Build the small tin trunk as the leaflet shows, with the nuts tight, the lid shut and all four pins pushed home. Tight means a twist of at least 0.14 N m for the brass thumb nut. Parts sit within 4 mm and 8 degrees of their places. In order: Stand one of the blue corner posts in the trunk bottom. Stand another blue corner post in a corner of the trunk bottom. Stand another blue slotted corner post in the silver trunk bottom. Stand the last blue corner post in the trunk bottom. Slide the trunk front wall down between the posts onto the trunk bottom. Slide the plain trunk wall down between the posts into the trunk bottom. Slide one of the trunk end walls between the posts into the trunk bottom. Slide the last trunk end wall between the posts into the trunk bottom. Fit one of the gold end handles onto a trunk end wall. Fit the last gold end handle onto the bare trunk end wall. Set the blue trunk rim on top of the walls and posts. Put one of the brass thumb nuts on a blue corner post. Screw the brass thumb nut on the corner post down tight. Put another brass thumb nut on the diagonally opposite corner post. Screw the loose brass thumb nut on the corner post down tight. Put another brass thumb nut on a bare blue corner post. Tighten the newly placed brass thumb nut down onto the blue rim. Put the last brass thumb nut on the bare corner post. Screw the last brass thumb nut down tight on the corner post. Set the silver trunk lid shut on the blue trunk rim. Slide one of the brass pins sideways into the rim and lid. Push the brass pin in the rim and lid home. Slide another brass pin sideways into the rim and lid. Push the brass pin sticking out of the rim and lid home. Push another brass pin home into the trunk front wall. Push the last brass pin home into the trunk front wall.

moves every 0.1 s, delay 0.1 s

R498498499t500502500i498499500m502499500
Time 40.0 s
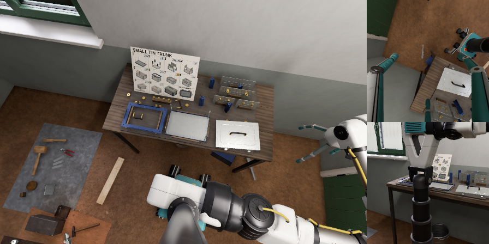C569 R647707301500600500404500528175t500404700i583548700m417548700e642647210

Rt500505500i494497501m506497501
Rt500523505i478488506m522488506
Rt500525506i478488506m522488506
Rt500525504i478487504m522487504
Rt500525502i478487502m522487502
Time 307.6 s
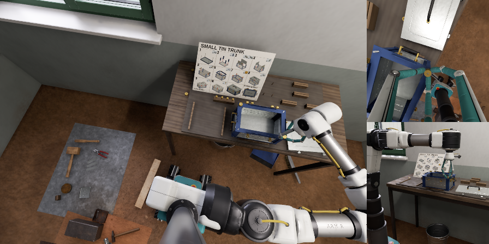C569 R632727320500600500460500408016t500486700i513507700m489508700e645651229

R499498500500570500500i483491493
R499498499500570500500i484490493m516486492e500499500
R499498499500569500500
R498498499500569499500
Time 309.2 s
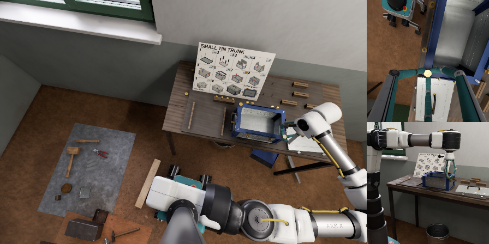C569 R632727320500600500558500581014t500486699i512507699m489507700e645652228

R498498499500569500500
R498498499500570500500
R498498499500570500500
R498498499500570500500
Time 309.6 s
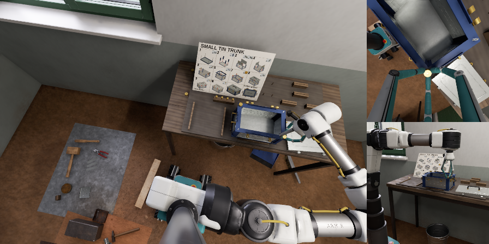C569 R632727320500600500599500512014t500486699i512507699m489507700e645651229

R498498499500570500500
R498498499500566500500m514484492
R498498499500547500500
hold
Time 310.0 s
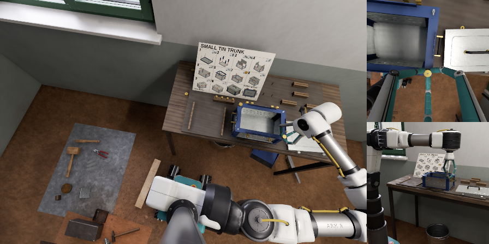C569 R632727320500600500575500434014t500486699i512507699m489507700e645652229

hold
hold
hold
R498497500500498499500t500507498i492495497m507492497
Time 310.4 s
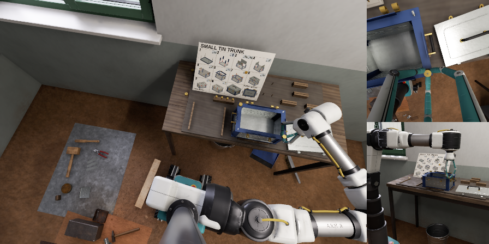C569 R632727319500600500560500420014t500486699i512507699m489507699e645652229

R498497500500494499500t500501500i500500501m500500501
R498497500500476499500t500499500i501500500m499500500
R498498500500456500500t500498500i501500500m499500500
R498499499500440500500t500498500i501500499m499500499
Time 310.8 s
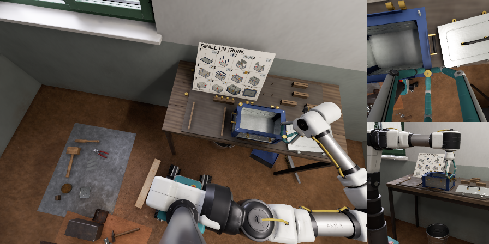C569 R632727320500600500572499430018t500484700i513508700m487508700e645652229

R499499499500433500500t500497499i502501499m499501499e501497497
R499499499500431500500m498502499
R499498499500431500500t500499500
R499499499500431500500i501501500m498501500
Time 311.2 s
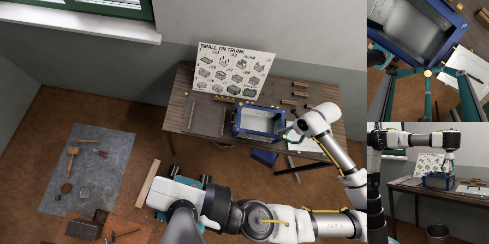C569 R632727320501600500600499502023t500481699i515509699m485509699e645651229

R499499499500431500500
R499498500500430500500t500499500
R498498500500430500500
R498498500500430500500i501500500
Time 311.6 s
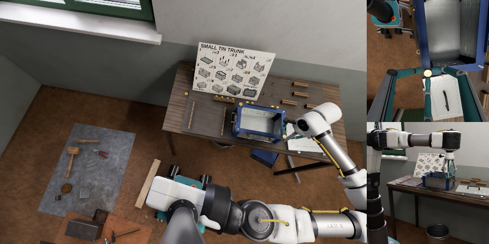C569 R632727320500600500565500576025t500481699i516510699m484509699e645652229

R498499499500431500500e500499500
R499499499499431500500
R499499499500430500500
R499499500500430500500
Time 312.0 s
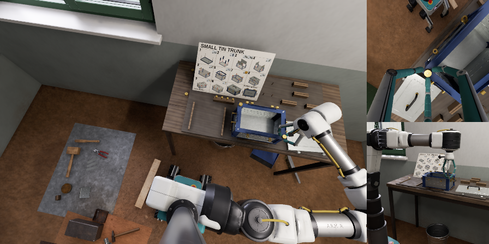C569 R632727320500600500488500599026t500480699i517510699m484509699e645652229

R499499499500430500500
R499498499500431499500
R498498499500431499500e501496499
R498498499500430500500
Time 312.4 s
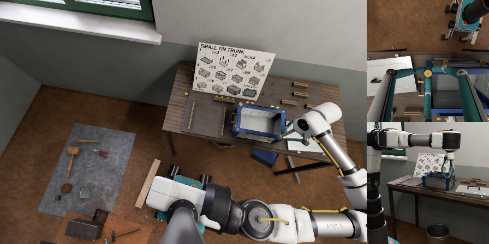C569 R632727320500600500418500557026t500480699i517510699m484509699e645652229

R498498499500430500500
R499499499500430500500
R499499500500431500500
R499499500500431500500
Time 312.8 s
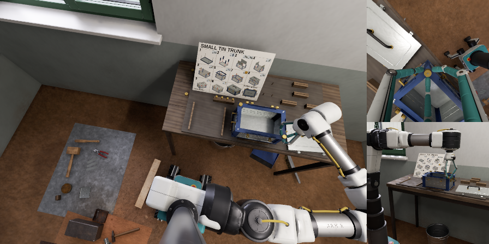C569 R632727320500600500403500477026t500480699i517510699m484509699e645651229

R498498500500431500500
R498499499500430500500
R498498499501430500500
R499499499501430500500
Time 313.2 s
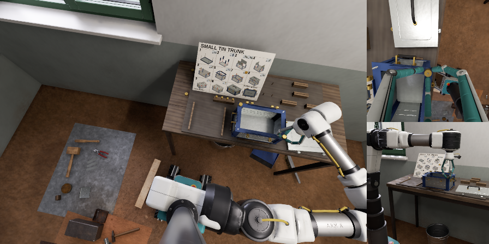C569 R632727320500600500451500413026t500480699i517510699m484509699e645652229

R499498499500434500500e501497497
R499498499500454499500
R498498500500476499500
hold
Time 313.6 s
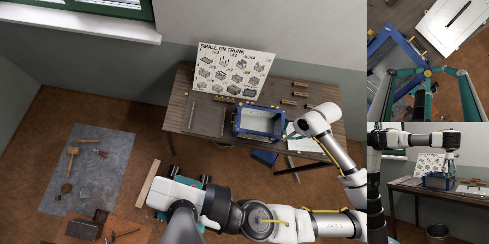C569 R632727320500600500519500402026t500480699i517510699m484509699e645651229

hold
R499499499
Rt500502500i499499500m502499500
R499499499500502500500t500508500i494496500m504498500
R498499499500507500500t500510500i492495500
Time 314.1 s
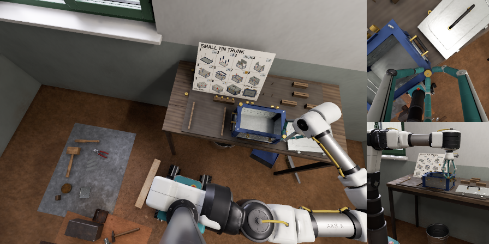C569 R632727320501600500522500402024t500482699i516509699m485509699e645651229

R498499499500525500500t500504500i496498500m504498500
R498499499500544500500m502499499
R499499499500560500500t500506497i492496497m507495497
R499499499500566500500t500512496i484494494m513491495
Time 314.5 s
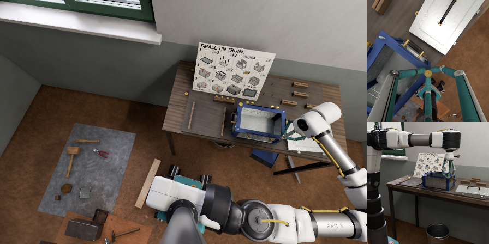C569 R632727320500600500488500401017t500485700i514506700m487508699e645651229

R498498499500569500500t500514494i480492492m516489493
R498498499500569500500t500511496i484494494m513490495
R498498499500569500500t500509497i487496495m510492496
R498498499500569500500t500510497i485496495m512491495e501496498
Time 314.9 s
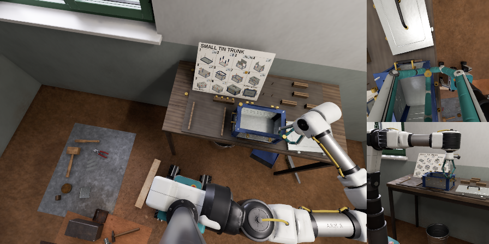C569 R632727320500600500419500441015t500487699i513505699m488508699e645652229

R498498499500570500500t500509498i487497496m510492496
R498498500500570500500
R498498500500570500500t500509497
R498498500500570500500
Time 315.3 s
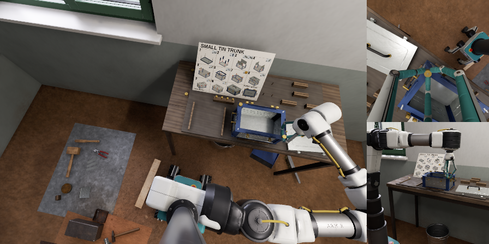C569 R632727320500600500402500520015t500487699i512506699m488508699e645651229

R498498500500569500500
R498498500500569500500i485496495m511492495
R499498500500569500500t500511496i484496494m513491494
R499498500500570500500t500510497i485497495m511492495
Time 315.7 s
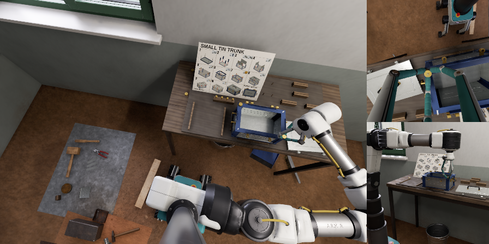C569 R631727320500600500449500586015t500487699i512506699m488507699e645652229

R499498500500570500500t500511496i484496494m513491494
R499498500500570500500t500512496i482494493m515490494e501496499
R499498500500570499500t500513496i481494493m516489494
R499497500500570499500
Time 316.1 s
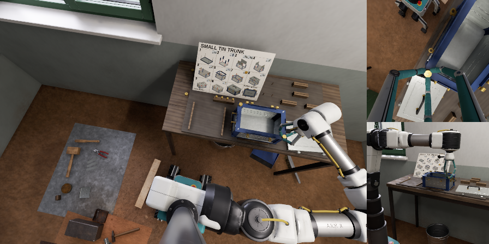C569 R631727320500600500530500595014t500487699i512506699m488508699e645652229

R499498499500570500500m516489493
R500498499500569500500
R500498499500569500500
R499498499500569500500
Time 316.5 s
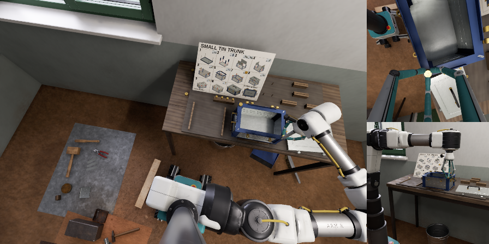C569 R632727320500600500591500542014t500487699i512506699m487507699e645652229

R499498499500570500500
R499498498500570500500t500510496i484495494m514491494
R499498498500570500500t500508498i487497496m512492496
R499498498500566499500t500509497i485496495m513491495e501496498
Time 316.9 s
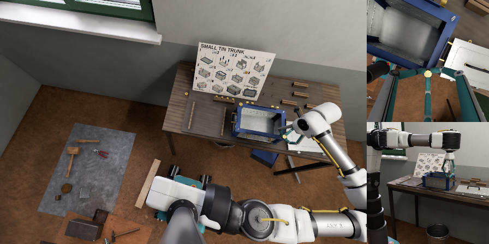C569 R632727320500600500592500461015t500487699i512506699m487507699e645652229

R498498498500546499500t500511496i483495494m515490494
R498498499500524500500t500513495i481494493m517490493
R498498499
Rt500512496
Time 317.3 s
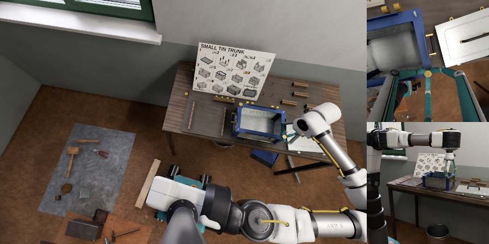C569 R632727320500600500561500421014t500487699i512506699m487508699e645651228

Rm517489493
Rt500509497i486495495m513492495
R498497498500498499500t500503499i495498498m504497498
R498497498500493499500t500499500i501500500m499500500
R498498498500475500500t500499500i501501500m499501500
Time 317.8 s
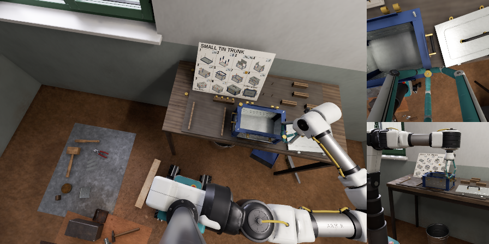C569 R632727320500600500561500421016t500486699i513506699m487508699e645651228

R498498499500456500500t500499500i501501500m499501500
R498498499500440500500t500499500i501501500m498502500
R499499499500434500500t500498500i502501500
R499499500500431500500
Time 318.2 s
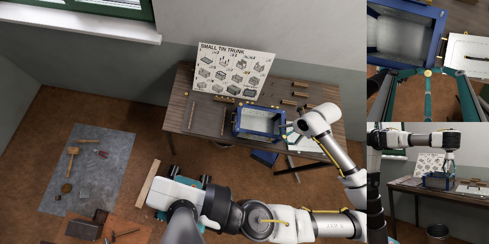C569 R632727320500600500593500462021t500484699i515508699m485509699e645651229

R499499499500431500500
R498498500500430500500t500499500i501501500
R498498499500430500500t500499500m499500500
R498499499500430500500t500499500
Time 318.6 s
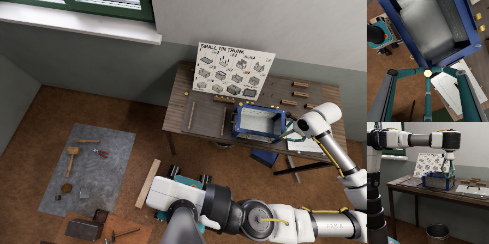C569 R632727320500600500590500543024t500482699i516509699m484510699e645652229

R499499499500431500500t500499500e501497499
R499499500500431499500
R499498500500431499500
R498498500500430500500
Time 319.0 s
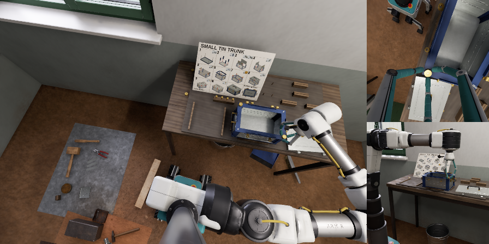C569 R632727320500600500529500596025t500481699i516509699m483510699e645651229

R498498499500430500500
R499499499500430500500
R499499499500431500500
R499499499500431500500
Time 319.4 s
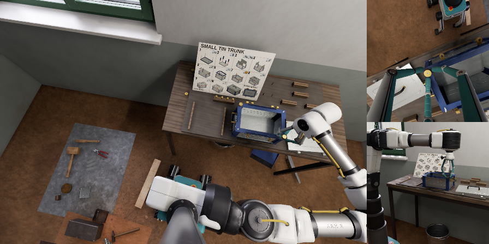C569 R632727320500600500448500585026t500481699i516509699m483510699e645652229

R498498500500431500500
R498499499500430499500e501496499
R499498499500430499500
R499498499500430499500
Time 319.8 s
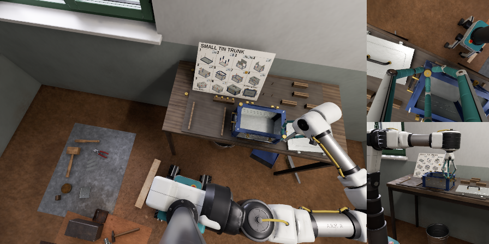C569 R632727320500600500402500518026t500481699i516509699m483510699e645652229

R499499499500430500500
R498499499500430500500
R498499500500431500500
R498498500500431500500
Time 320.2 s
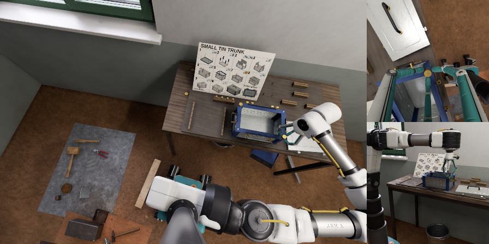C569 R632727320500600500421500439026t500481699i516509699m483510699e645651229

R499498500500431500500
R499498499500430500500
R499499499500434500500
R499499499500453500500
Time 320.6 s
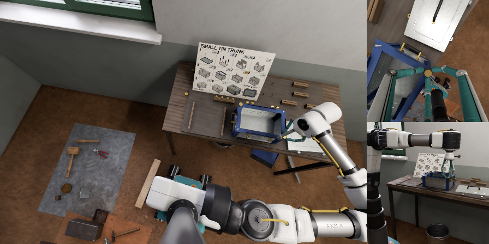C569 R632727320500600500492500400026t500481699i516509699m483510699e645652229

hold
hold
R498498499
hold
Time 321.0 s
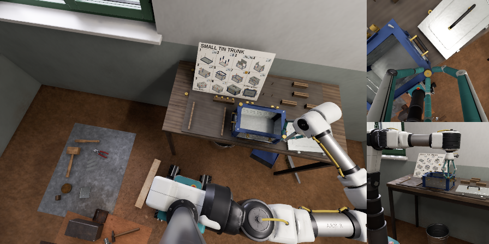C569 R632727320500600500522500403026t500481699i516509699m483510699e645652229

Rt500502500i498499500m502499500
R499499499500502500500t500505500i496498500m507496500
R499499499500506500500i496498500m504497500
R499499499500522500500t500505500i496498500m504497500e501496498
R499499499500539499500t500499500i499500500m499500500
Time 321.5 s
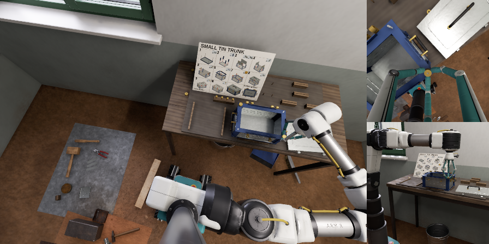C569 R632727320500600500518500402018t500484700i514508700m487508700e645652229

R499499499500552499500t500508497i490495496m511494496
R499499499500558500500t500515494i482490492m519489492
R498499499501560500500t500516494i481490492m520488491
R498498499500562500500i481492493m519487492
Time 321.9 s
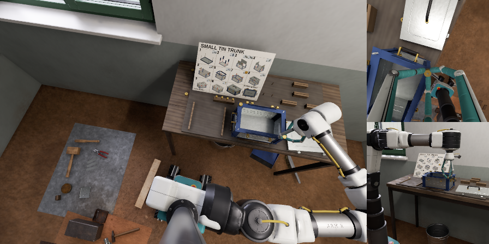C569 R632727319500600500459500409015t500486699i512505699m489508699e645651229

R498498499500562500500
R498498500500561500500i481493493m518486492
R498498500500557500500i480494493
R498498499500553500500
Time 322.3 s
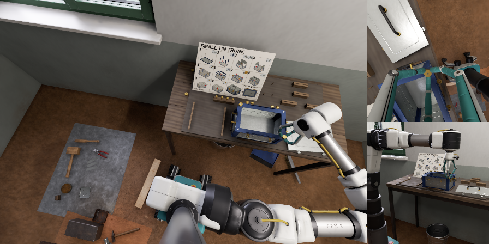C569 R632727319500600500408500460014t500486698i512505699m489508699e645652228

R498498499500550500500e501496499
R498498499500549500500
R499498500500548499500
R499498500500548500500m518485491
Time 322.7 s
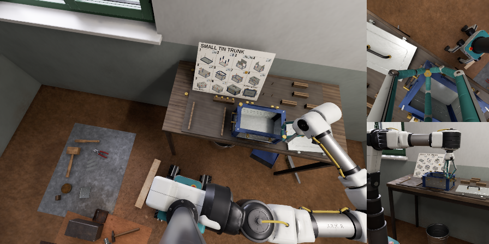C569 R632727319500600500402500520014t500486698i512505699m489508699e645651228

R499498500500548500500
R499498500500549500500i480494492
R499498499500549500500
R499498500500549499500
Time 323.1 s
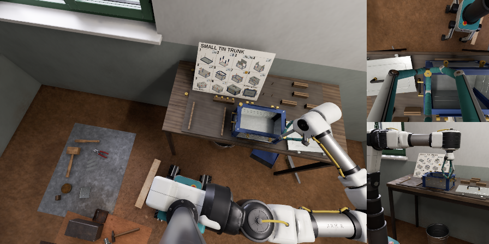C569 R632727320500600500429500570014t500487698i512506699m489508699e645651229

R499498499500549500500i479495492m517484491
R499498499500549500500
R499498499500549500500t500516495i476494491m520482490
R499498499500548500500t500513496i479496492m517484491
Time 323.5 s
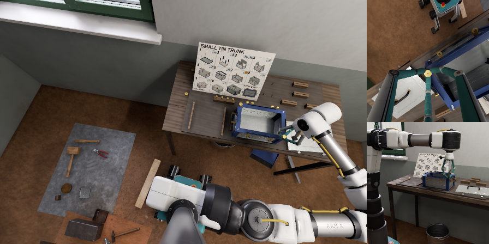C569 R632727319500600500480500598014t500487698i512506699m489508699e645652229

R499498499500548500500t500515495i476494491m520482490
R499498499500549500500t500518494i473493489m522480488
R499498499500549500500t500520492i470492487m525478486e501496499
R499498499500547499500
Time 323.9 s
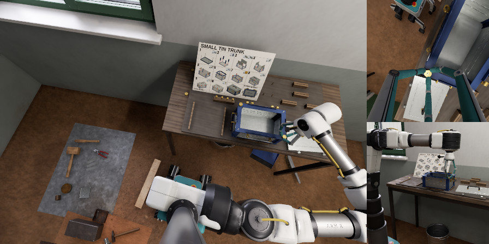C569 R632727319500600500537500593014t500487698i513505699m489508699e645652228

R499498499500538499500t500519493i469494487m524477486
R499498499500528500500i468495487m522475486
R499498500500520500500i467497487
R499498500500517500500i467498487m520473486
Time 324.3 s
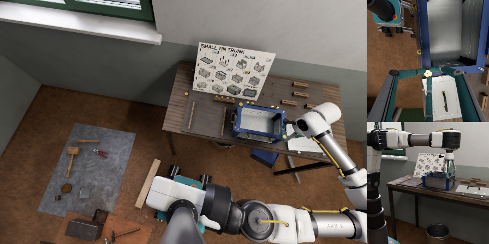C569 R632727319500600500573500569014t500487698i513503699m491510699e645651229

R499498499500516500500
R499499499500500500500
Ri473489488m519473487
Ri475487488m519473487
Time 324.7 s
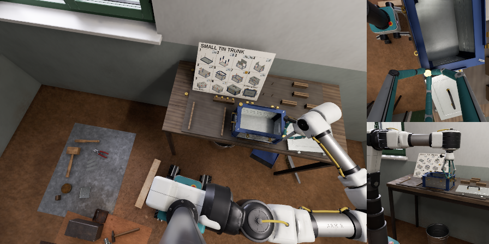C569 R632727319500600500579500561014t500487698i508511698m491509699e645651229

R498498499
Ri476486489
Ri477485489
R498498499500504500500
R498498499500511500500
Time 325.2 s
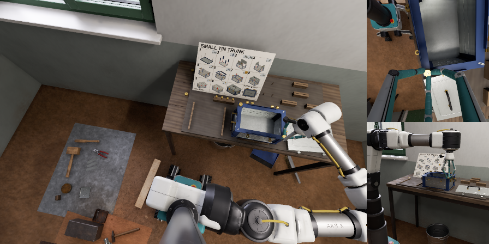C569 R632727320500600500577500563013t500486699i508510698m490508699e645651229

R498498499500516500500i478485489
R497498498500519500500
R497498499500520499500m518473487
R497498499500520499500
